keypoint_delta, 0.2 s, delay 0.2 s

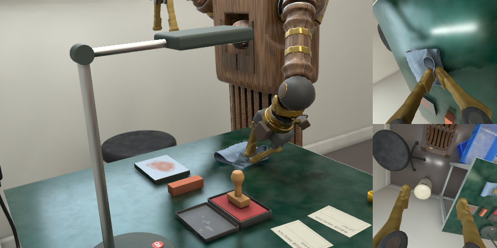R -72 107 1324, 0 100 0, 49 0 -87, 100. L 135 388 934, -37 81 45, 51 59 -63, 3. Camera 1169, -2 31 95, 100 7 0

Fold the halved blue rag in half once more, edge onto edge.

R500500500500500500500500500 L483486513539525459520522481
